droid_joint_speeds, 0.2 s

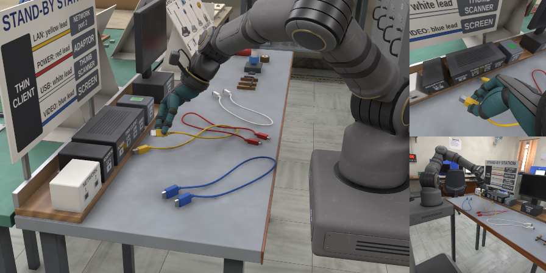R joints -51 46 -81 118 87 57 -5, 502 -36 99, 18 65 -74, 59 -67 -44, 8, tips 12 28 105, 17 48 106, 4 50 105. Torso joints 515. Base. Camera 253 924 552, 14 -89 -43, -99 -17 2

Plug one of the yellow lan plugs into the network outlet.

[-0.09, -0.07, 0.09, -0.06, -0.14, 0.23, 0.75, 1.00, 0.000, 0.000, 0.000, 0.000, 0.000, 0.000, 0.000, 0.000, 0.000, 0.000, 0.000, 0.000, 0.00]
